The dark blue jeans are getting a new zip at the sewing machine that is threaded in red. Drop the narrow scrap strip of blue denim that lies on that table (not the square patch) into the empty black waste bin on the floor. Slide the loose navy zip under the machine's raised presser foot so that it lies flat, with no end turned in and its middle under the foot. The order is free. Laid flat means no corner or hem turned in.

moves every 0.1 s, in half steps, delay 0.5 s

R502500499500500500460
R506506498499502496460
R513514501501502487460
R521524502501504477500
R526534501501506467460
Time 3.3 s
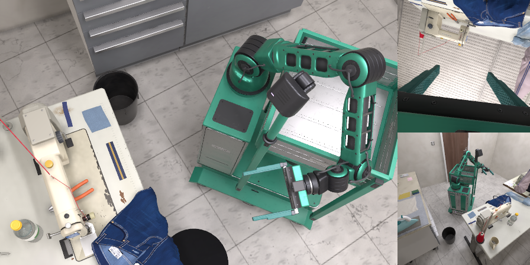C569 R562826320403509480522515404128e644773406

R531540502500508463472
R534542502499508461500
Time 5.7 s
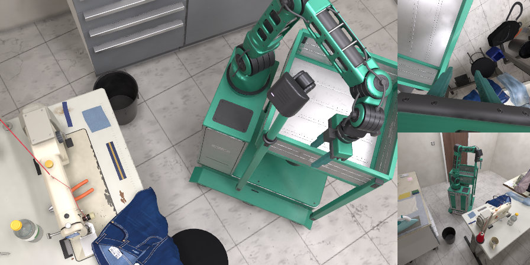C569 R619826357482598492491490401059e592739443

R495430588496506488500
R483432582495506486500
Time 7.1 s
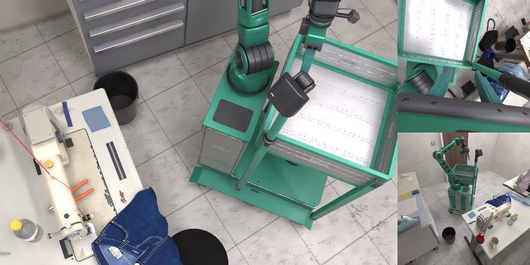C569 R598784411503595470469473409059e565752512

R422510505498522521500e630526491
R409516498499524523500
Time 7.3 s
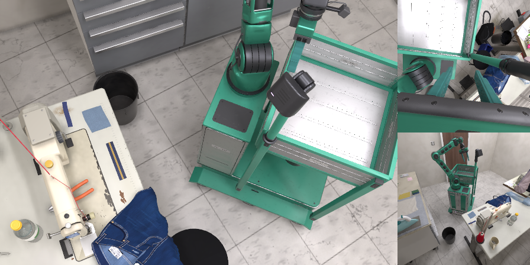C569 R590783414496594467465467412059e575756522

R395520493502526523500
R387524489504526519500
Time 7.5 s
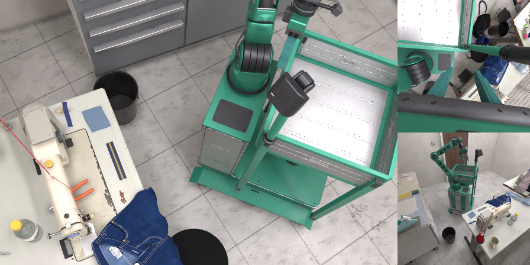C569 R582783416488593464462463415059e588760527

R387528484505524516500e543474431
R388530483503522515500e508466437
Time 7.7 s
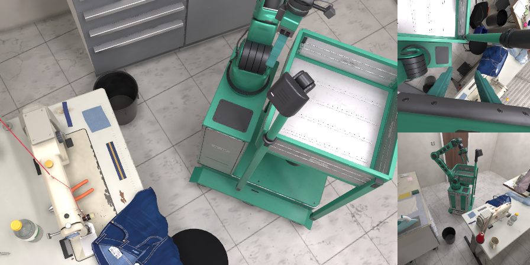C569 R574784417479591465458459419059e601763528

R390534479502520513500
R392536478503518510500
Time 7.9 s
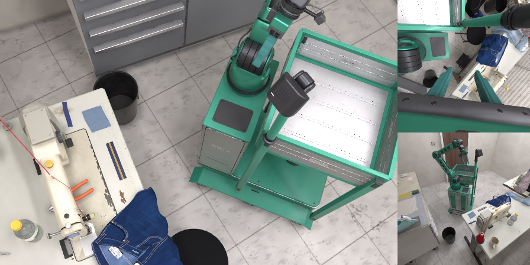C569 R564786416470589467455456423059e614764525

R397538474502518509500
R397544469499516506500
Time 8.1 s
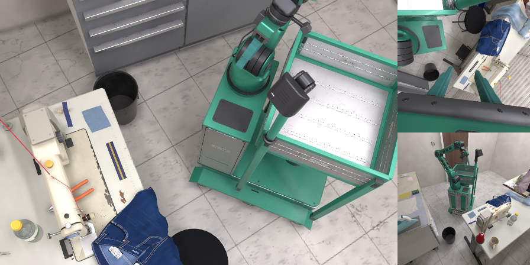C569 R551789415461588472450455426059e624763518

R402546465498514504500e430452442
R405552458497514502500e422454441
